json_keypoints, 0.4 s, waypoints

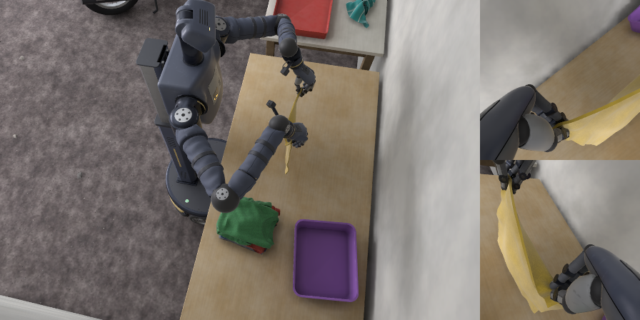R 454 -127 1069, -14 3 -99, 82 56 -11, 0, tips 14 38 125, 21 50 125, 3 52 126, -13 47 122, -27 49 110. L 461 101 1071, -12 -10 -99, -99 13 11, 0, tips 14 -40 124, 21 -53 126, 4 -50 125, -13 -46 122, -28 -49 110. Base. Camera 441 -902 2382, -11 44 -89, 98 21 -2
{"right": {"points": [471.7, -130.5, 1187.7, 446.1, -133.1, 1070.0, 462.5, -121.8, 1067.9], "thumb": [13.8, 37.9, 124.6], "index": [21.1, 49.5, 125.4], "middle": [3.4, 52.2, 126.3], "ring": [-12.8, 47.4, 121.8], "little": [-27.2, 48.8, 109.7]}, "left": {"points": [475.7, 112.9, 1189.4, 451.4, 102.0, 1071.9, 471.1, 99.4, 1069.8], "thumb": [14.3, -40.4, 124.5], "index": [21.2, -53.0, 126.4], "middle": [3.8, -50.0, 124.8], "ring": [-12.8, -46.4, 122.0], "little": [-27.6, -49.1, 109.6]}, "base": [0.0, 0.0, 0.000]}

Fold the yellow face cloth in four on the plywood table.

{"right": {"points": [447.8, -127.6, 1192.4, 419.8, -132.4, 1075.4, 436.1, -121.2, 1072.7], "thumb": [19.4, 74.2, 105.3], "index": [18.8, 28.6, 115.0], "middle": [4.8, 40.3, 120.0], "ring": [-12.8, 48.0, 121.7], "little": [-27.1, 49.7, 109.6]}, "left": {"points": [453.0, 114.1, 1193.5, 424.6, 103.1, 1077.0, 444.2, 100.6, 1074.2], "thumb": [19.5, -76.0, 105.2], "index": [19.0, -30.3, 116.1], "middle": [4.7, -40.8, 120.2], "little": [-27.5, -49.0, 109.5]}}
